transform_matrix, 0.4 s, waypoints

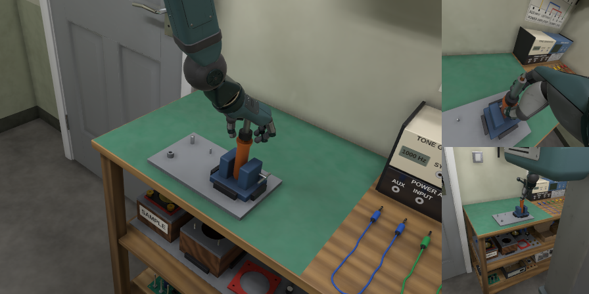R 667 -132 160, 23 31 -92, 72 -69 -6, 40, tips 13 19 124, 24 74 125, 6 75 125. Camera 69 -586 650, 61 54 -58, 70 -71 9
matrix: 0.658 0.717 0.228 0.667 0.648 -0.694 0.314 -0.132 0.383 -0.059 -0.922 0.160; gripper: 0.040; thumb: 0.013 0.019 0.124; index: 0.024 0.074 0.125; middle: 0.006 0.075 0.125

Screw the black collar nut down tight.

matrix: 0.526 0.841 0.125 0.667 0.814 -0.541 0.212 -0.130 0.246 -0.009 -0.969 0.160; gripper: 0.038; thumb: 0.014 0.020 0.124; middle: 0.006 0.073 0.125
